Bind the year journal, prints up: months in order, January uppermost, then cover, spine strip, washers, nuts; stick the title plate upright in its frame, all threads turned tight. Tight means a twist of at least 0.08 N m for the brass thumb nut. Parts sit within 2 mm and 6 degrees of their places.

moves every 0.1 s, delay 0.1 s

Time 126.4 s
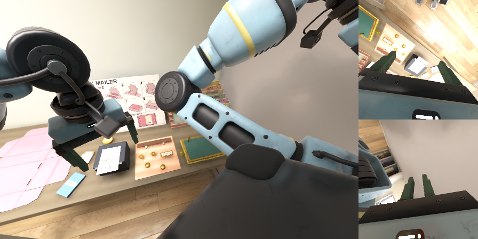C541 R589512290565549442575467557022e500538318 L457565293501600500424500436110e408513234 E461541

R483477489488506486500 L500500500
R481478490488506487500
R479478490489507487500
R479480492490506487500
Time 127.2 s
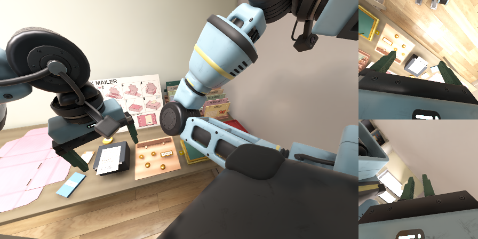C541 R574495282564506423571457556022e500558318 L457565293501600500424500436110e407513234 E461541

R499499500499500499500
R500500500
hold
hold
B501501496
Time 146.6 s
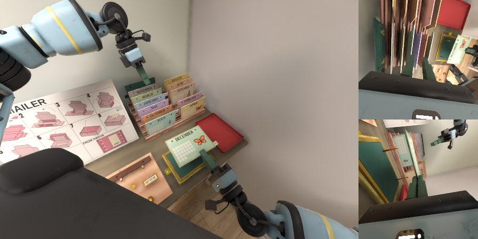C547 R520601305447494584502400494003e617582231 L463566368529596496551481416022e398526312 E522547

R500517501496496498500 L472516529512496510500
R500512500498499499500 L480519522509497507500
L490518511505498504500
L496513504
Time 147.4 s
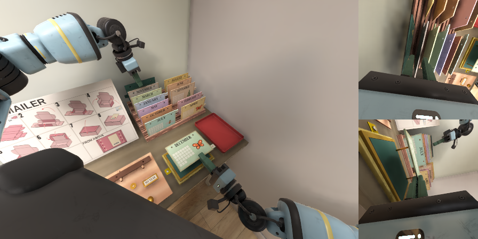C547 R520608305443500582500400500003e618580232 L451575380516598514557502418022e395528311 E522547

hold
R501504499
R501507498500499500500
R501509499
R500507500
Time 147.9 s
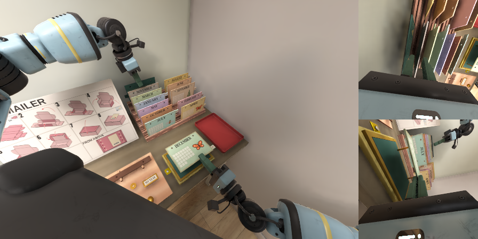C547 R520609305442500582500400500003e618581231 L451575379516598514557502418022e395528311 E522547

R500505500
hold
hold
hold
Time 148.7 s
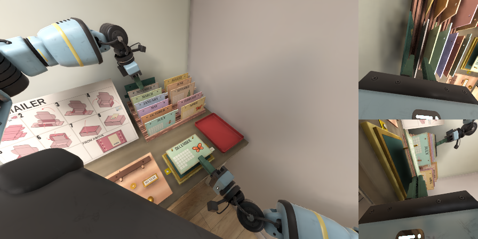C547 R520614305442504581498400503003e617582231 L452580379516598514557502418022e395528311 E522547

R500513500495500496500 L500512500
R501511501496500497510
R501506501497500499507 L500501500
hold
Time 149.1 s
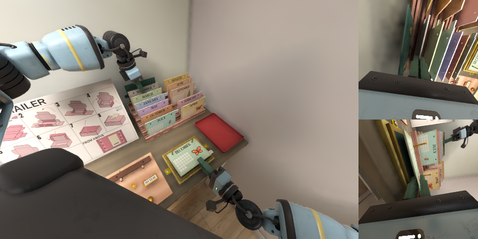C547 R520619305442512581493401509011e617581233 L452584379516598514557502418003e395530312 E522547

R500500500
R500500499 L500499500
R503500495 L500493500
R507500490 L500484500
R510498485501501500500e508497488 L500470500
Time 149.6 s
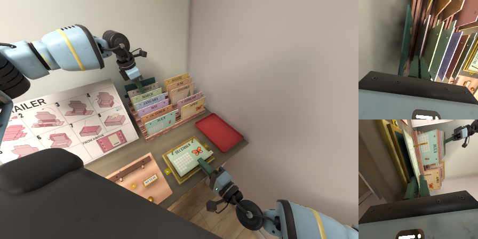C547 R520619304442512581493401510009e617581232 L452583379516598514557502418003e395529311 E522547

R510494483503502501513e508499485 L501457500
R506486488508504503500e503505487 L502449498499500500500
R501479493511507504500e497511492 L506450493497501499500
R498474496514509505500e493515495 L517465481492504497500
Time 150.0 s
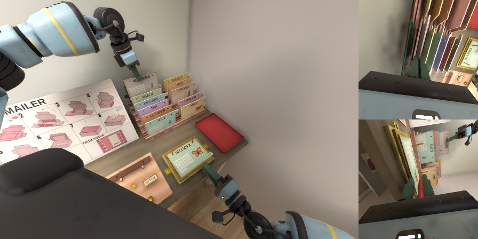C547 R524616298445507583495400505022e620581226 L452566379516598513557502418003e396524311 E522547

R497473496515510506500e490518497 L529484468487506496500
R497472496515509506500e488518499 L536498461484507495500
R498472496515509506500e487517500 L537505459483507494500
R498471496515510506500e485517502 L537508459483508493500
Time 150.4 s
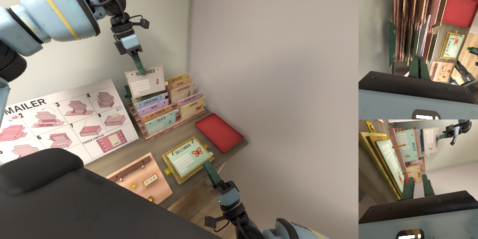C547 R523605296457484589503401484022e616588225 L463557367522597496550485415003e401520313 E522547

R498472495515510506500e484517503 L536508459483508493500
R498472495515509506500e483516504 L537508459482508493500
R498473495515509506500e482515506 L537506459483507493500
R498475495514509506500e482514506 L536506459483507494500
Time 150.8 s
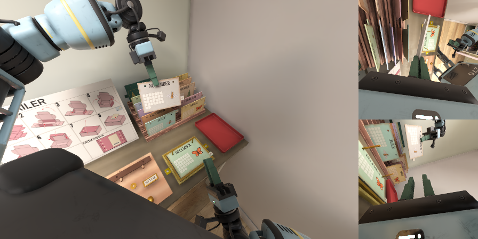C547 R523592294473461588507408462022e610595226 L480560349530590468536458417003e406523316 E522547

R498478495513508505500e484512506 L536506459483507494500
R499484496509506503500e488508505 L536505460483508493500
R500489497506503502500 L535505461483508493500
R500495499503501501500 L533504463484507494500
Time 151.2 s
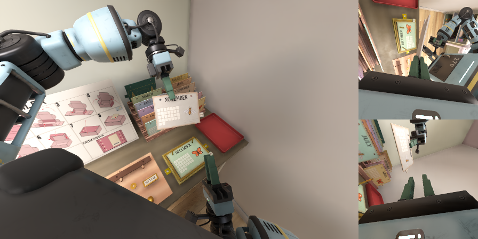C547 R522583292486444582508417445022e603600228 L496562331533576443522436427003e414528320 E522547

R499498501 L530504466486506495500
R498495507 L522503474489504495500
R498491513 L514502484493503497500
R498489516500500500500 L506501494
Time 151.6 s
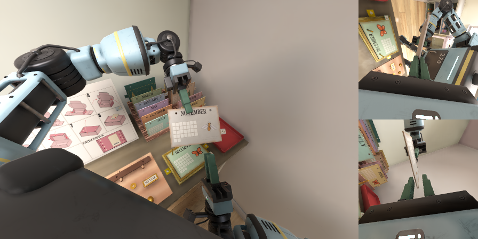C547 R522581293488442581508418443022e602600229 L508564317533559426510420441003e422535322 E522547

R498489515
R498493509
L499500500
hold
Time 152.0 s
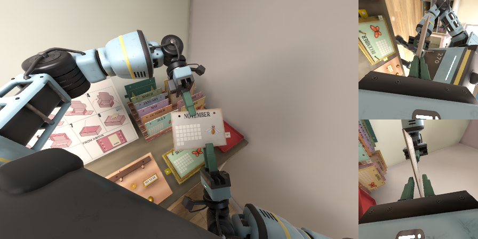C547 R521576299488442581509419443022e601599233 L510564316532557424509419442003e424536323 E522547

R500500500500500500478
hold
hold
hold
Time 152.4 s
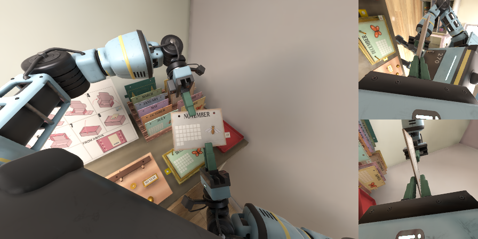C547 R521576299488442581508418443005e601599233 L510564316532557425509419442003e423536323 E522547

hold
hold
L500500500500500500519
hold
hold
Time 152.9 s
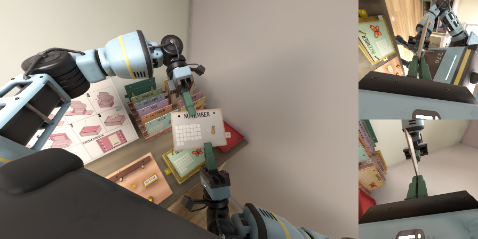C547 R521576299488442581509418443003e601599233 L510564316532557424508419442014e423536323 E522547

hold
L500497503
L499494509
R500502500499499500500 L496490518501499501500
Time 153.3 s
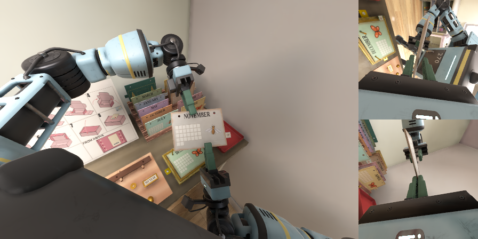C547 R521576299488442581508418443003e601599233 L510563317532557424508419442022e424536323 E522547

R500504501497498499500 L491486530504498502500e504487499
R500509503495496498500 L485492532508496503500e497485498
R500514504492494497500 L481505524513494505500
R499519505489492495500 L477515519516493506500
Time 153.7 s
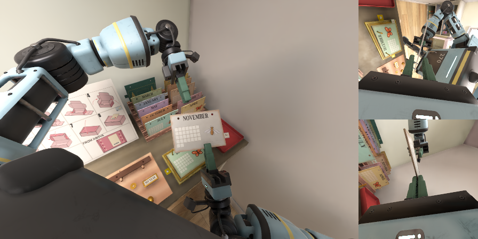C547 R521579300483447583509415448003e603598232 L505560328533564431514424436022e424532322 E522547

R499521506487490494500e518484498 L476517517517492506500
R500522506486489495500e519481499 L476516517517492506500
R500523506486489495500 L476517517517493507500
R499524505486489494500 L476516517517493507500
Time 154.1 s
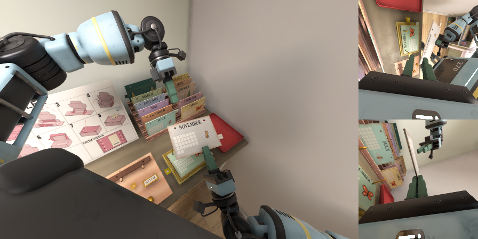C547 R520589302466466588509406467003e610592231 L494567335533582454529444422022e413529319 E522547

R499523504486489494500 L476516517517492506500
R500523504486490495500 L476515518517492506500
R500524504486490495500e511481503 L476515517517493506500e480494490
R500524504488491495500 L476514517517493506500
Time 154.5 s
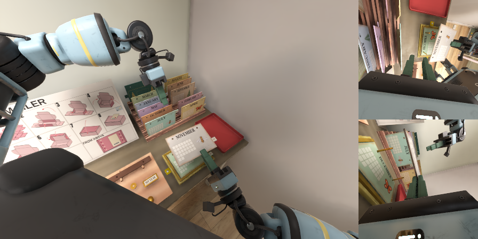C547 R520599304450487586504401488003e616585230 L484574343528594480543469415022e403527316 E522547

R500524503491493496500 L476514518517492506500
R501523501494496497500 L477518517516493506500
R501516501497498499500 L479523514514494506500
R500511500 L485524510510495504500
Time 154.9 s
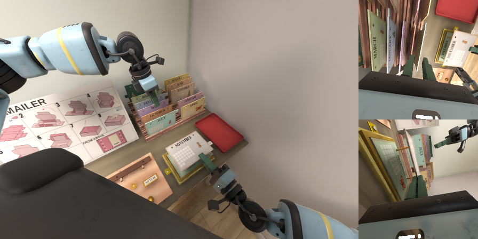C547 R520609305442500582500400500003e618581231 L473582350519598506553495416022e395526311 E522547

R499508500 L493520505506497502500
R500505500 L497514502
hold
hold
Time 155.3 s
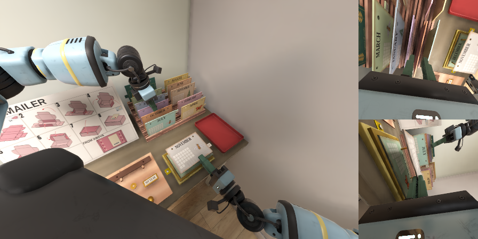C547 R520612305442500582500400500003e617583230 L470589352516598514557503418022e393529310 E522547

hold
hold
R500504500499500499500 L501509500
R500508500497500498500 L501518500
R500511501495500497500 L500522499e501505501
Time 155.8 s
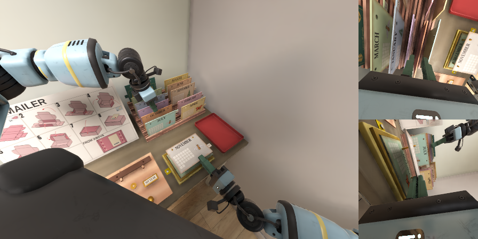C547 R520613305442503582498400502003e617583230 L470593352516598514557503418022e393531311 E522547

R500512501494500496500 L500519499500500500478e501504501
R500512500495500496500 L500511500e501503501
R500510500496500497510
R500506500498500498507 L500501500
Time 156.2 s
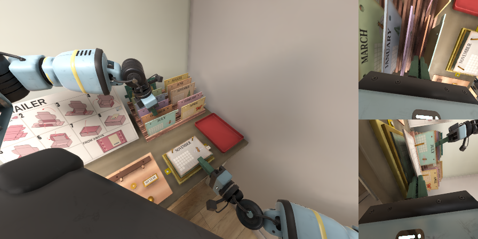C547 R520618305442511581494401509003e617582232 L470598352516598514557503418003e393532311 E522547

hold
hold
R501500500 L500500500
R503500496 L500494500
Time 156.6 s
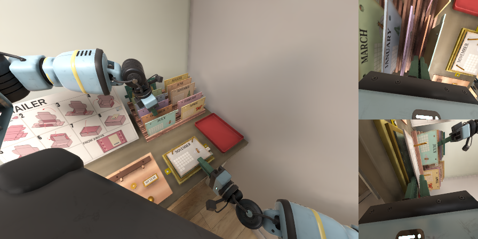C547 R520619305443512581493401510009e617582232 L470598352516598514557503418003e393532311 E522547

R507500490e506497493 L500485500
R510498484501501501500e509497488 L500470500
R511495483502502501513 L500457500
R506486488507504503500 L501449499499500500500
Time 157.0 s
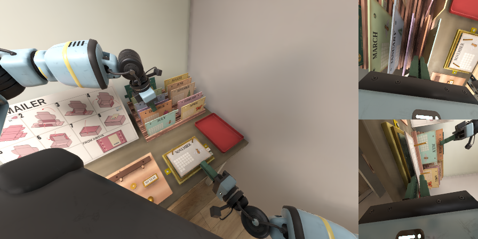C547 R523618300443511582494401509009e619581229 L470589352516598514557502418003e393530310 E522547

R500479493512507505500 L503449497497501499500e504481498
R498475496514509505500 L512462489492504497500e509483501
R497473496514509506500 L521477481487506495500
R497472496515509506500 L525489478484507495500
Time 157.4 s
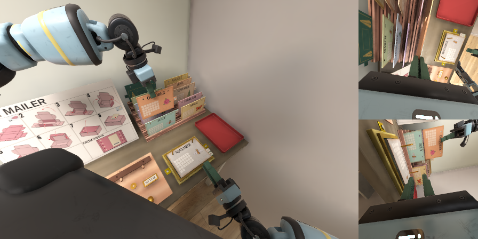C547 R524609297452493588500400492022e619585224 L474570349520598505553494416003e394522310 E522547

R498472496515510506500e487516501 L525495477483508494500
R498472496515510506500e485516504 L525499476483508493500
R497473495516509506500e484516504 L525499476483507493500
R498474494516509506500e483517504 L525499476483507494500
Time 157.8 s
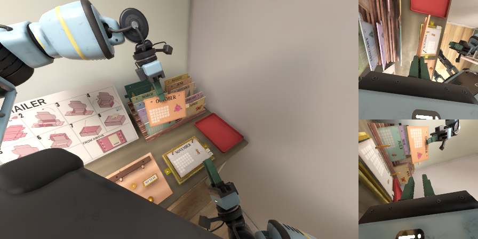C547 R523596295467470589506405470022e613592224 L485568338528593478542468415003e401523314 E522547

R498473494515510506500e482515505 L525497477483508494500
R498475494513509506500e482514506 L525497477483508494500
R498478495512508505500 L525497477483508493500
R499484496509506503500 L524498476483507493500
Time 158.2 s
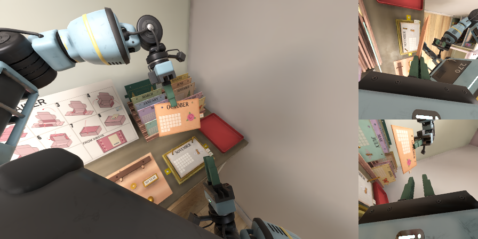C547 R522585293483449584509414450022e606599226 L496566328532582452528443422003e410526318 E522547

R499489498506503502500 L523496477484507494500
R500495499503501501500 L522496479485507494500
R500498501 L521496481485507494500
R499496507 L515498486489505496500
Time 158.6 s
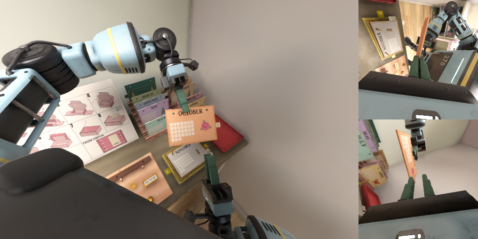C547 R522581292488442581508418443022e602601228 L507564318533562429512422438003e421534322 E522547

R498491513 L509499491493503498500
R497489516 L504499496
R498489515
R499493509
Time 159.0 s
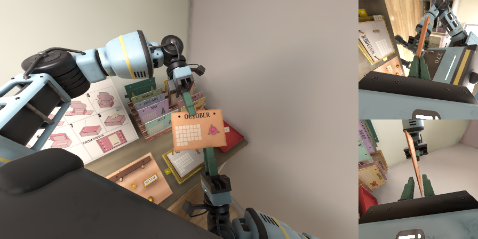C547 R521578297488442581509418443022e602600230 L510564316532557424508418443003e424536323 E522547

R499498503
hold
R500500500500500500478
hold
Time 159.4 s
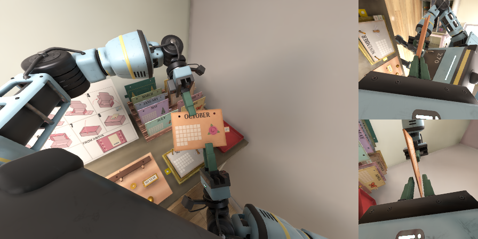C547 R521576299488442581508418443022e601599232 L510564316532557424509419443003e424536323 E522547

hold
hold
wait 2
L500500500500500500519
hold
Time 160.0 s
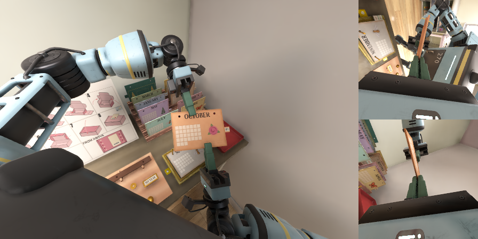C547 R521576299487442581509418443003e601599232 L510564316532557424508419443003e424536323 E522547

hold
hold
L499498503
L499494508
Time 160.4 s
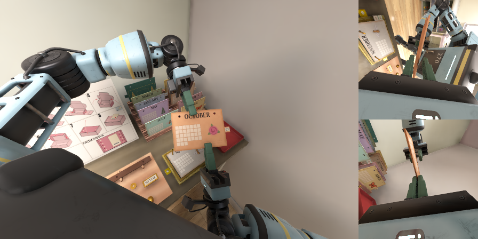C547 R521576299488442581508418443003e601599232 L510564316532557424508418443022e424536323 E522547

R500502500 L498489518501499500500
R500504501498498499500 L496485532503498500500
R500509503494496498500e508493500 L495489539507496501500e509486500
R500514504491493497500 L496500539512493501500
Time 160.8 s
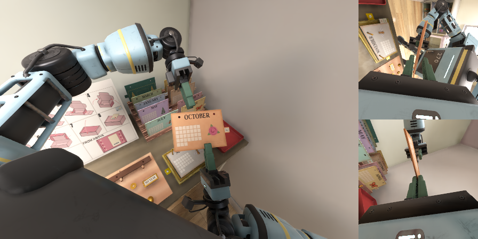C547 R521577299486443581509418444003e602599231 L509560324533558426509420441022e426534323 E522547

R499518505489491495500 L496509538516491501500
R499521506487490494500 L495512538517491501500
R499522506486490495500 L495511537517491501500
R499524506486489495500e517482498 L495511537517491501500
